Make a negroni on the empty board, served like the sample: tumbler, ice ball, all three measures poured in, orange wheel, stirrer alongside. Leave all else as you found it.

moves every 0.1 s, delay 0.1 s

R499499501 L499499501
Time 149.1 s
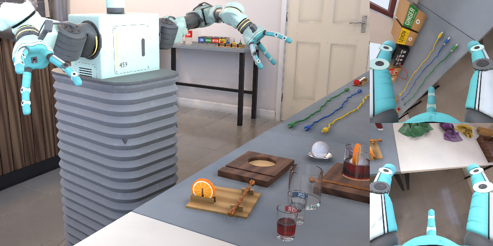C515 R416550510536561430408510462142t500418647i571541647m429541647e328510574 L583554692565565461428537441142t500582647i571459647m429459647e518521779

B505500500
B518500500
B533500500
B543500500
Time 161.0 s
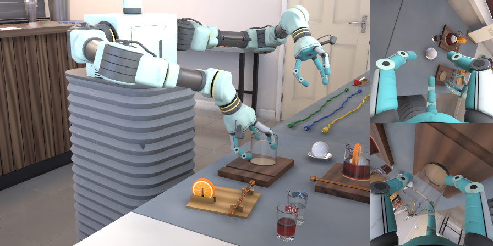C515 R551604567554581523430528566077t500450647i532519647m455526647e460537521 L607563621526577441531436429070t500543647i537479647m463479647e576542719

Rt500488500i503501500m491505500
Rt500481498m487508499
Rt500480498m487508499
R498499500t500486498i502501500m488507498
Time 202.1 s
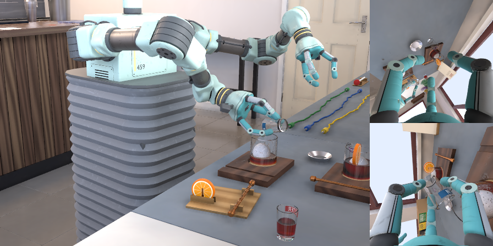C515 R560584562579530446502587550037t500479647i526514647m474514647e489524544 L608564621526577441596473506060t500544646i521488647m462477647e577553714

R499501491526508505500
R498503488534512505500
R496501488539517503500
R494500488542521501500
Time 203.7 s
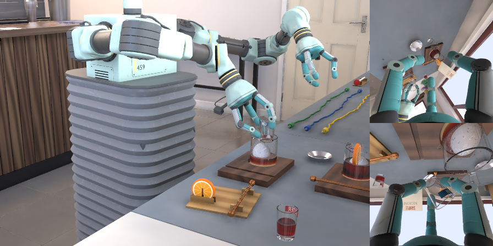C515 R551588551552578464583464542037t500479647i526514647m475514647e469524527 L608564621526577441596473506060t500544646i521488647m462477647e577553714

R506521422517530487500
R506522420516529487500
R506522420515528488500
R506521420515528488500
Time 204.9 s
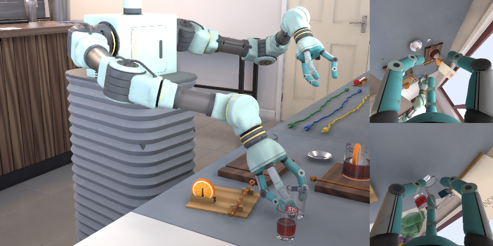C515 R558611487548578460560438450037t500479647i526514647m474514647e461549523 L608563620526577441596473506060t500544646i521488647m462477647e577553714

hold
hold
hold
hold
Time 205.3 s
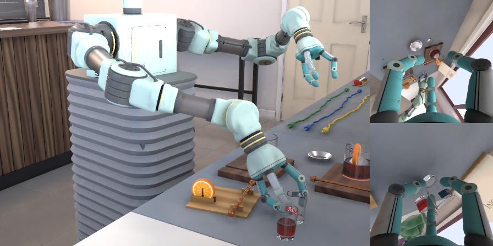C515 R558613487548578460559437450037t500479647i526514647m474514647e461550524 L608564621526577441596472506060t500544646i521488647m462477647e577553714

Rt500496499i507504500m493504500
Rt500494499i506504500
Ri506504500
Rt500499500i507504500m493504500
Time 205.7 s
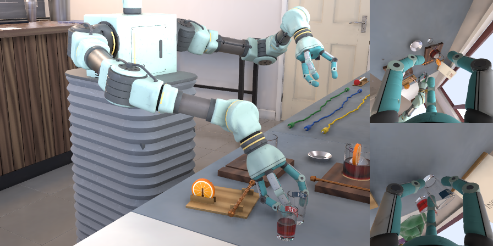C515 R558613487548578460560437450047t500474646i530517647m470517647e461550524 L608564621526577441596473506060t500544646i521488647m462477647e577553714

Ri507504500m494504500
Ri506504500m494504500
Rt500501500i504503499m496503499
hold
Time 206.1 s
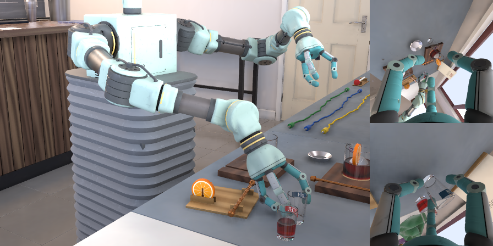C515 R558613487548578460560437450057t500474646i536521647m464520647e461550524 L608564621526577441596473506060t500544646i521488647m462477647e577553714

hold
hold
R494487504
R490474508
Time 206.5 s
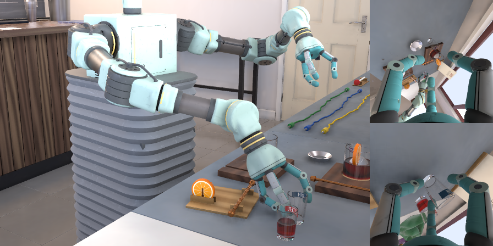C515 R558613487548578460560437450060t500475646i538522646m461522646e461550524 L608564621526577441596473506060t500544646i521488647m462477647e577553714

R485460511
R482454512500502500500
R480458502500511500500
R480466490500521500500e501477498
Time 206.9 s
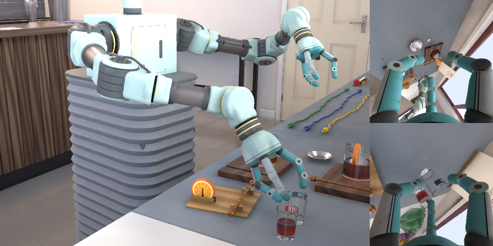C515 R554604490548578459559437450060t500475646i538522646m461522646e456545520 L608564621526577441596473506060t500544646i521488647m462477647e577553714

R483479478500530500500
R486489472500533500500
R490495473500530500500
R492498478500523500500
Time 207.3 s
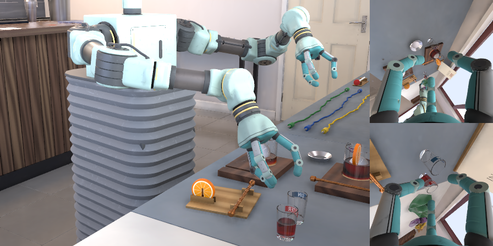C515 R549595484536578448544437436060t500475646i538522646m461522646e458539520 L608564621526577441596472506060t500544646i521488647m462477647e577553714

R495498486500514500500
hold
R498498498500503500500
hold
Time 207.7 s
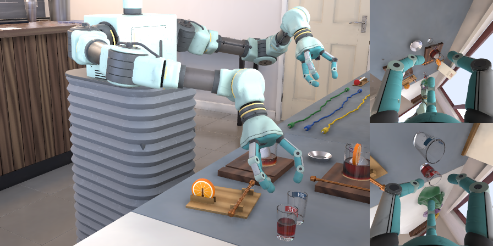C515 R547595478524578442530437428060t500475646i538522646m461522646e463539523 L608564621526577441596473506060t500544646i521488647m462477647e577553714

hold
hold
hold
R500511495
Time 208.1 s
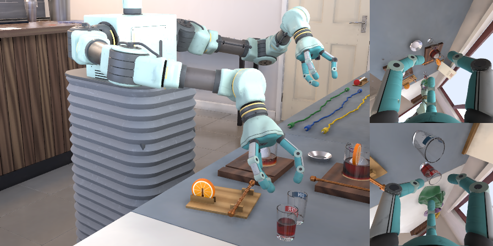C515 R547595478523578442529437428060t500475646i538522646m461522646e463539523 L608564621526577441596472506060t500544646i521488647m462477647e577553714

R503523490
R505536485
R506539484
R505537484499500500500
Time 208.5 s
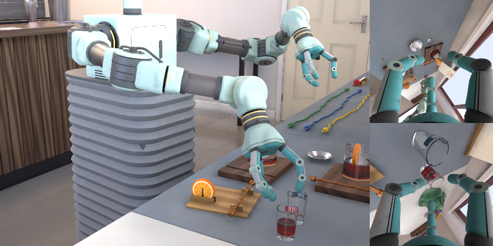C515 R548601476523578442529438427060t500475646i538522646m461522646e466542524 L608563621526577441596472506060t500544646i521488647m462477647e577553714

R504532486
R501522490
hold
hold
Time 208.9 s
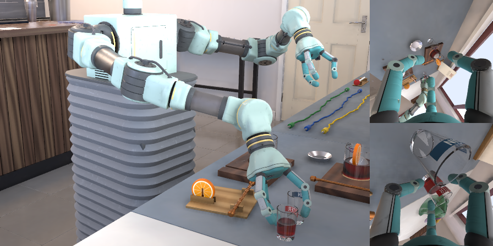C515 R550612471523578442529437428060t500475646i538522646m461522646e471550529 L608564621526577441596473506060t500544646i521488647m462477647e577553714

hold
R498499501
hold
Rt500504500i495497501m506497501
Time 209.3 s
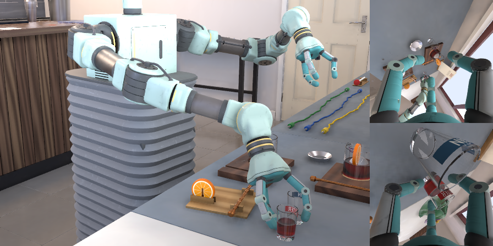C515 R550613470523578441529437428060t500475646i538522646m461522646e472551530 L608563621526577441596472506060t500544646i521488647m462477647e577553714

hold
Ri495497501m506497501
R498498501i494496500m506496500
Ri494496500m507496500
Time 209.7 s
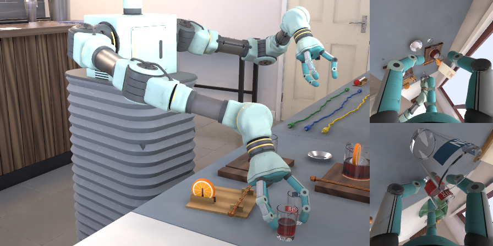C515 R550613470523578441529437428050t500479646i534520647m466519647e472551530 L608564621526577441596473506060t500544646i521488647m462477647e577553714

Ri493496500m507496500
Ri493496499m507496499
Ri494497499m507496499
Ri495497500
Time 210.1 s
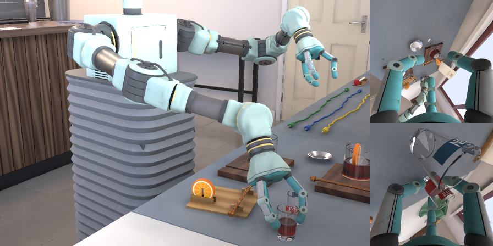C515 R550613470523578441529437428039t500479646i527516647m473515647e472551530 L608564621526577441596473506060t500544646i521488647m462477647e577553714

Ri493497499m508496498
Ri492497499m509496498
Ri491497498m510497497
Rt500500501i489497497m511498497
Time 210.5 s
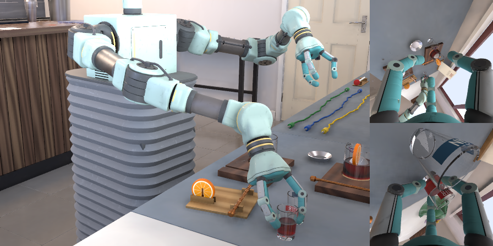C515 R550613470523578441529437428037t500479646i526514648m475513647e472551530 L608564621526577441596473506060t500544646i521488647m462477647e577553714

Rt500501501i489498497m511499497
R498497501i488499497
R498488502500499500500
R498475503
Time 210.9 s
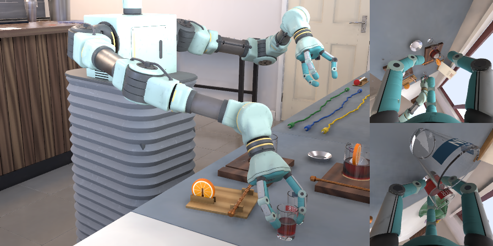C515 R550613470523578441529437428036t500479647i526514648m475513647e472551530 L608564621526577441596473506060t500544646i521488647m462477647e577553714

R498457510499496501500e492474489
R498443519499492503500
R498437531498487505500
R497439540497482507500
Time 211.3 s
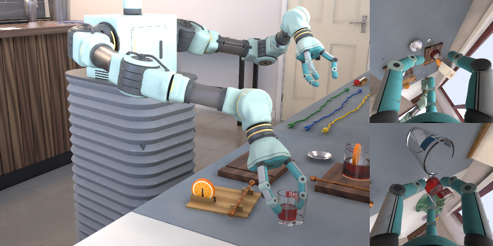C515 R550600474525578442534437430036t500479647i526514648m475513647e466541525 L608564620526577441596473506060t500544646i521488647m462477647e577553714

R498452549496478509500
R498467556494475510500
R498482561494473511500
R498492563493472511500
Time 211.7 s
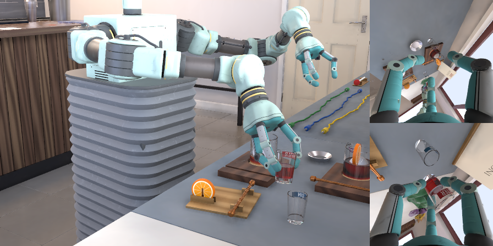C515 R550586489531577445555438444036t500479647i526514648m475513647e460532521 L608563621526577441596472506060t500544646i521488647m462477647e577553714

R497497563493472511500e497490499
R498499563493472511500
R498498563493472510500
R498499563493472510500
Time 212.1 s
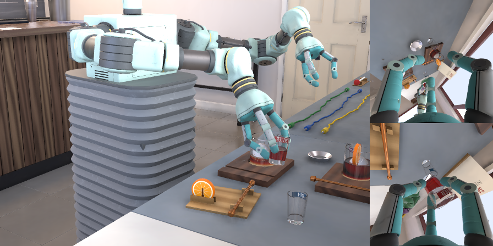C515 R550585507538577449574442466036t500479647i526514648m475513647e459530521 L608564621526577441596473506060t500544646i521488647m462477647e577553714

R498499563492472510500
R498498562492472510500
R498498563491472509500
R498499563491472509500
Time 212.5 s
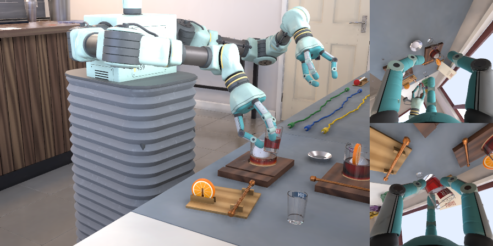C515 R550585527544577455586449497036t500479647i526514648m475513647e462527522 L608564621526577441596473506060t500544646i521488647m462477647e577553714

R498499562491472508500
R498499559491473508500
R498504548492478506500
R498509536494484504500
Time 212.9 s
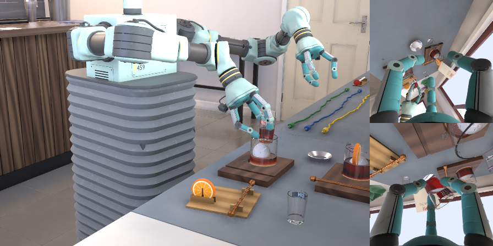C515 R549585547550578461586459528036t500479647i526514648m475513647e467525526 L608564621526577441596473506060t500544646i521488647m462477647e577553714

R498509521497491502500
Rt500500499i496499499m502500499
Rt500500498i495498498m504500498
R499499501i494498498m505500498
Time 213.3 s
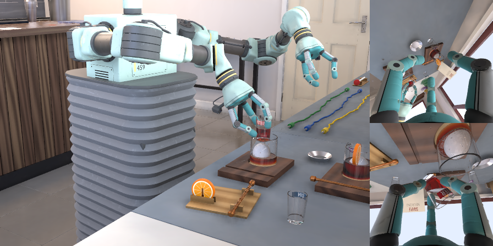C515 R549588557552578464583464543036t500479647i526514648m475513647e471526528 L608564621526577441596473506060t500544646i521488647m462477647e577553714

Ri492499498m508499498
Rt500500501i490500497m510499497
Ri489500497m511499497
hold
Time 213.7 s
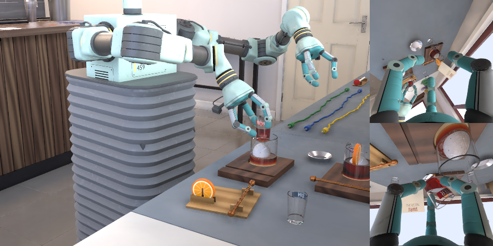C515 R549588557552578465583464543036t500479646i526514647m475514647e471526528 L608564621526577441596473506060t500544646i521488647m462477647e577553714

hold
hold
hold
hold
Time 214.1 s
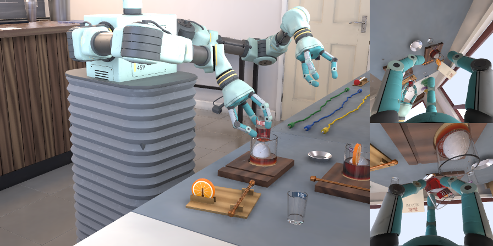C515 R549588557552578465583464543036t500479647i525514647m475514647e471526528 L608564621526577441596473506060t500544646i521488647m462477647e577553714

hold
R500499499496495502500
R502499498493490504500
R505500497489484506500
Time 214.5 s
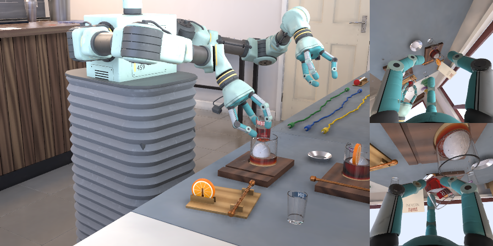C515 R550588557552578465583464544036t500479647i525514647m475514647e471526528 L608564621526577441596473506060t500544646i521488647m462477647e577553714

R506500497488482508500
R506500497486481508500
R506500497486481508500
R506499498486481508500
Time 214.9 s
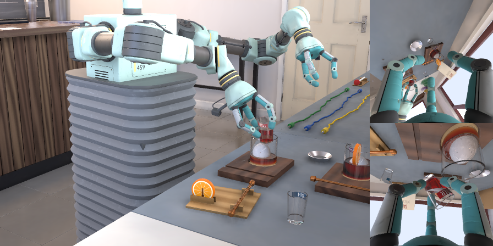C515 R552588556553577464575477562036t500479647i525514647m475514647e472526529 L608564621526577441596473506060t500544646i521488647m462477647e577553714

R506499498486481508500
R505498499485481507500
R505497499485481507500
R505497500485481507500
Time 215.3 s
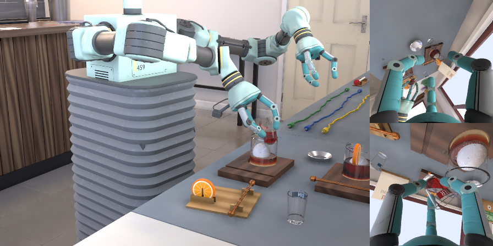C515 R554589555554576463559497580036t500479647i525514647m475514647e474525530 L608564621526577441596473506060t500544646i521488647m462477647e577553714

R505497500484481507500
R505498501484481506500
R505497502483482505500
R505497503483482504500
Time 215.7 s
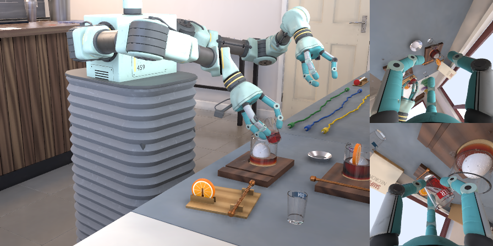C515 R556588555556574462543513589036t500479647i525514647m475514647e475524531 L608564621526577441596473506060t500544646i521488647m462477647e577553714

R504498503482483504500
R504498504481483503500
R504498504480484502500
R503498505480485502500
